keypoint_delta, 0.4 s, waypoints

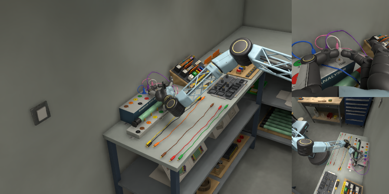R 4 974 1703, -33 2 94, 94 0 33, 3, tips 0 -15 159, 30 95 176, 0 11 161, -30 95 177. Base. Camera 1099, -4 52 85, 100 7 0

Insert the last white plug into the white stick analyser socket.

R500521499504497502496497499t500520486i500500500m500470478r500500499 B500500500
